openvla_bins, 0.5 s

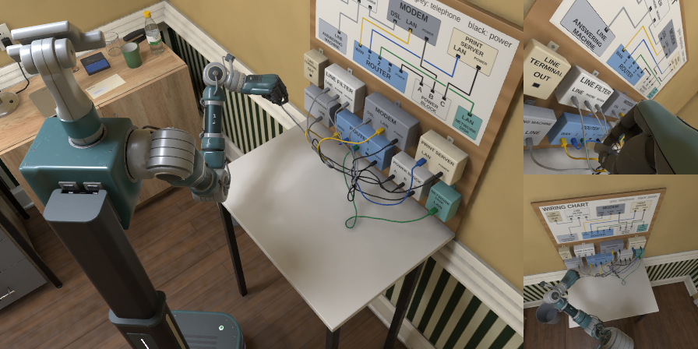R 64 -227 1455, 60 56 57, 79 -34 -51, 1, tips 15 35 124, 16 56 125, 6 45 63, -10 43 56, -22 42 51. Base. Camera 1248, -8 -64 -76

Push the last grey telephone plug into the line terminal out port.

130 101 132 192 150 151 1 128 128 128 128 128 128 128 128 128 128 128 128 128 128 128 128 128 128
